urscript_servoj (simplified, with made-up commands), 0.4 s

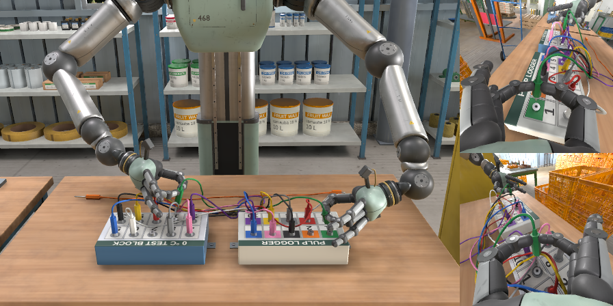R joints 26 51 -65 94 -6 18 131, 544 -95 148, 47 84 -28, 88 -48 3, 7, tips 0 -14 129, 23 88 141, 0 10 132, -23 82 143. L joints 51 41 -93 41 -12 71 130, 595 252 109, 17 -94 -28, -98 -19 2, 8, tips 0 15 128, 23 -77 146, 0 -10 131, -23 -77 146. Torso joints 881. Base. Camera 1563 67 671, -92 -3 -38, -3 100 -2
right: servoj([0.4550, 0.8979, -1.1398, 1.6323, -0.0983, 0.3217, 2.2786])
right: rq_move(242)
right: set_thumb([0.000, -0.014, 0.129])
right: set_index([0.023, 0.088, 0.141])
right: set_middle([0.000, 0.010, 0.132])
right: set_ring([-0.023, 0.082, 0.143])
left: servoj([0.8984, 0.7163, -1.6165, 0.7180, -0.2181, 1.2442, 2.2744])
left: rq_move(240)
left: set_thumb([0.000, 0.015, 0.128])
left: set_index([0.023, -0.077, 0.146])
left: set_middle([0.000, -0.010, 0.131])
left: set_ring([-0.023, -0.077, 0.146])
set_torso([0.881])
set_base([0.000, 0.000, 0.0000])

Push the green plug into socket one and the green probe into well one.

right: servoj([0.4384, 0.8954, -1.1422, 1.6163, -0.0864, 0.3403, 2.2665])
right: rq_move(255)
right: set_thumb([0.000, 0.009, 0.111])
right: set_index([0.023, 0.091, 0.139])
right: set_middle([0.000, -0.024, 0.100])
right: set_ring([-0.023, 0.079, 0.145])
left: servoj([0.8860, 0.6943, -1.6223, 0.6618, -0.2091, 1.2783, 2.2680])
left: rq_move(255)
left: set_thumb([0.000, 0.006, 0.122])
left: set_middle([0.000, 0.005, 0.120])
set_base([0.000, 0.000, 0.0003])
